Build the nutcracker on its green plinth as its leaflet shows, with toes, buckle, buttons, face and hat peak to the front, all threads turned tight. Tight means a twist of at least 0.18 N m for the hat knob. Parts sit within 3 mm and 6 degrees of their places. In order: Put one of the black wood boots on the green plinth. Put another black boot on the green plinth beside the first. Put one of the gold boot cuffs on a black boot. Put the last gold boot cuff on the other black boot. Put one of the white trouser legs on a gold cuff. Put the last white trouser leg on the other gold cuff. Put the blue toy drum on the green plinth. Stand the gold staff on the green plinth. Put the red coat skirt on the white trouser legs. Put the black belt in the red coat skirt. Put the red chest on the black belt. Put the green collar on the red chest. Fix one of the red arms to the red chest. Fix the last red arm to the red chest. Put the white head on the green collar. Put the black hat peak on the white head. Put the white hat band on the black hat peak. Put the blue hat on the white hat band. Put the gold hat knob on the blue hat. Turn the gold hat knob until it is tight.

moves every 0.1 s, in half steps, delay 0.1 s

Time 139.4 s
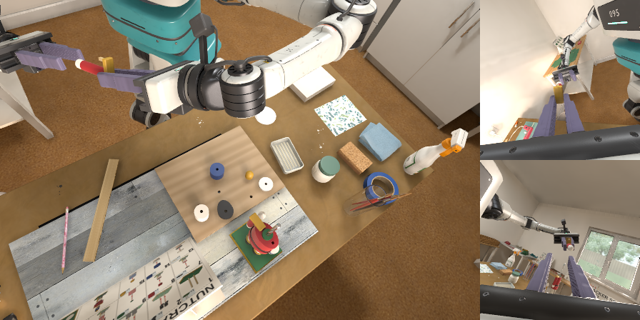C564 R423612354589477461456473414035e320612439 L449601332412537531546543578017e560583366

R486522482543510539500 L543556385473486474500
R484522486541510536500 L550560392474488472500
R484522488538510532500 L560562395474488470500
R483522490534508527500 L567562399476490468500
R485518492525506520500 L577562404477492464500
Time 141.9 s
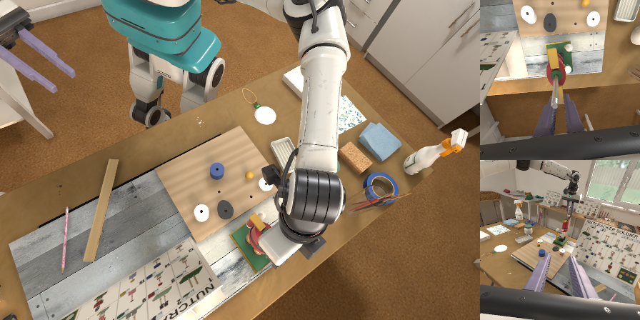C564 R417621348580540455451499413040e326564436 L538645264512598483579501561017e536569350

L500506502
L500508500
L500508500
L500510500
L500512500
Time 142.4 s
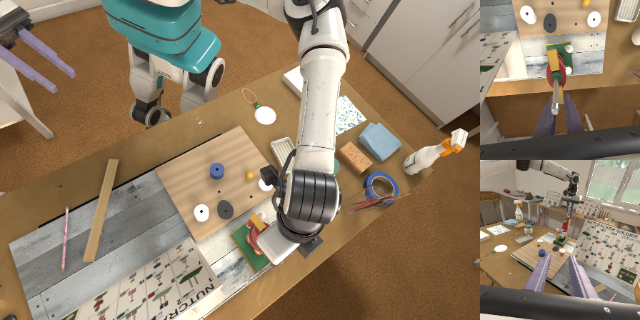C564 R417621348580540455451499413040e326564436 L538647265512598483579501561017e537570350

L500516500
L500518500
L500514500
hold
hold
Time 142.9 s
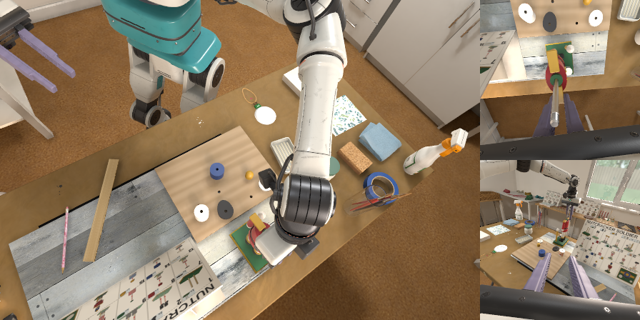C564 R417621348580540455451499413040e326564436 L538650265512598483579501561017e537571350

L500502500500500500515
hold
hold
hold
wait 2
L495490507
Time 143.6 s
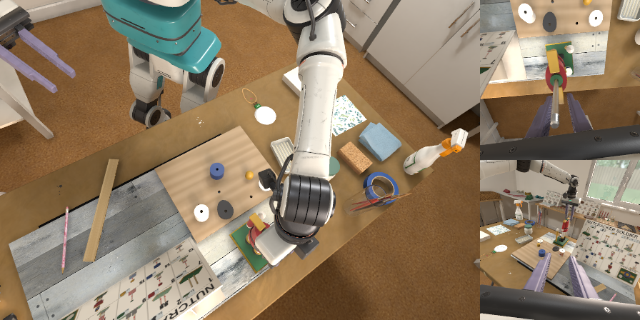C564 R417621348580540455451499413040e326564436 L538650265512598483579500561032e537571350

L485472520
L473450536e528470530
L460430553e534462541
L455428558500498500500e529462540
L458438553502494500500
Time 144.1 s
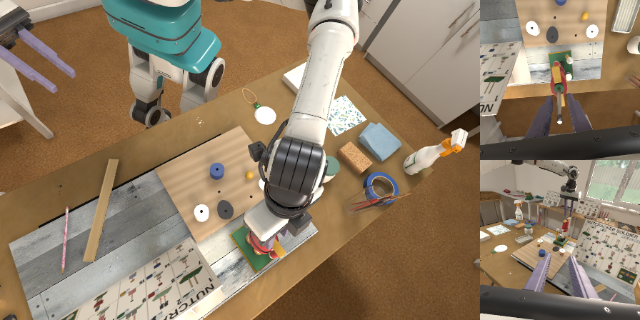C564 R417621348580540455451499413040e326564436 L531638274512598482579501561032e542565356

L461466545506482503500
L458498536509464507500
L458524528510448512528
L460536523510440514500
L465538519510438516500
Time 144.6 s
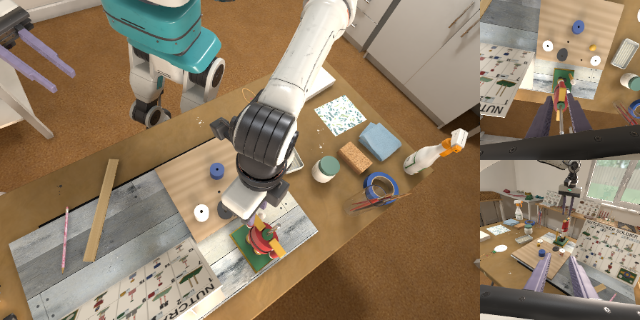C564 R417621348580540455451499413040e326564436 L520636284510599492557501582032e542559359

L467538517508436515500
L470538514504436515500
L472536512502438516500
L474536512501438518500
L474534510499436518500
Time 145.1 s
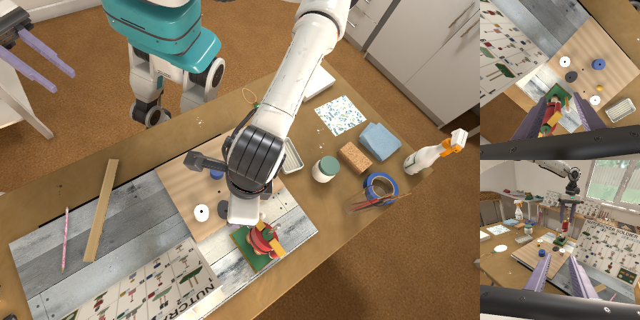C564 R417621348580540455451499413040e326564436 L511646288498600499500501600060e540561356

L475534508495436518500
L477534509494436515500e532510519
L478534511494436515500
L478534509492438515500
L479536507490438513500
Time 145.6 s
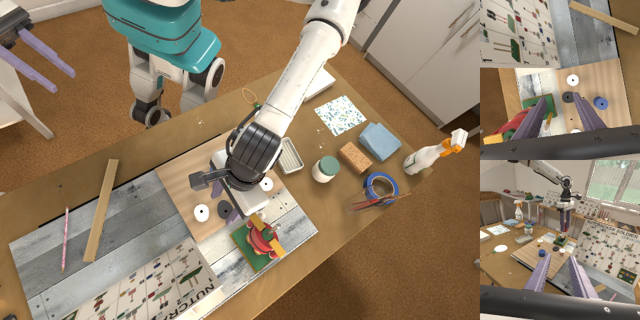C564 R417621348580540455451499413040e326564436 L505655291486598490443501582060e546563360

L477536507488436512500
L479536507486436510500
L481538507485436508500
L481534507487442506500
R498500500 L485528506489454505500
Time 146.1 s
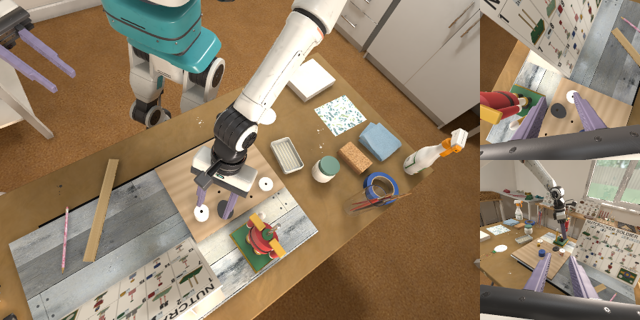C564 R417621348580540455451499413040e326564436 L499666293489595470407501537060e542556361

L489524505490462503500e406458478
L489524505492464503500e414474480
L489526506492464503500e440496479
L489528506492464501500e483520477
L487528504492464501500e518542474
